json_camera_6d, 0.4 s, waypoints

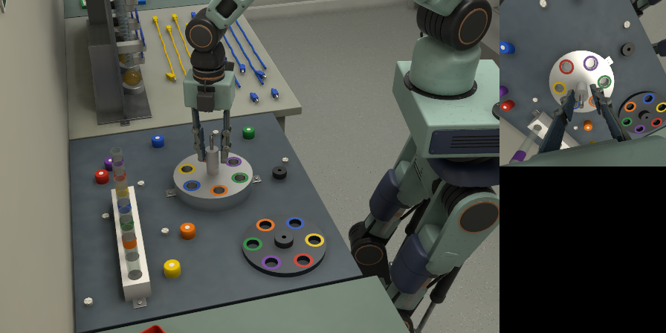R -80 -33 1311, 1 81 59, 99 8 -12, 37. Camera 853, -1 -80 -59
{"arm": {"position": [-0.080, -0.033, 1.311], "rotation": [0.146, -0.580, 0.801, 0.989, 0.082, -0.122], "gripper": 0.037}}

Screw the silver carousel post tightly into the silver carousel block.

{"arm": {"position": [-0.080, -0.032, 1.311], "rotation": [-0.678, -0.428, 0.598, 0.735, -0.407, 0.543], "gripper": 0.037}}
